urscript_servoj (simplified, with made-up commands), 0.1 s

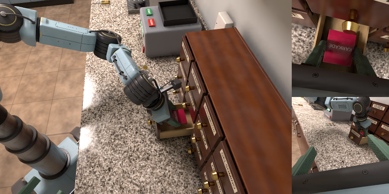R joints 41 14 -25 84 -72 81 -89, 464 1 181, -20 97 -11, 87 23 44, 110. L joints 51 46 -45 89 31 -94 71, 565 411 68, 37 39 -84, 71 -70 -1, 59. Torso joints 325. Camera 724 86 671, -39 44 -81, 79 62 -4
right: servoj([0.7071, 0.2498, -0.4371, 1.4590, -1.2555, 1.4110, -1.5594])
right: rq_move(0)
left: servoj([0.8936, 0.7975, -0.7920, 1.5595, 0.5498, -1.6330, 1.2313])
left: rq_move(117)
set_torso([0.325])

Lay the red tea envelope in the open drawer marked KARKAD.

left: servoj([0.8659, 0.7838, -0.7997, 1.5029, 0.5241, -1.5631, 1.2243])
left: rq_move(121)
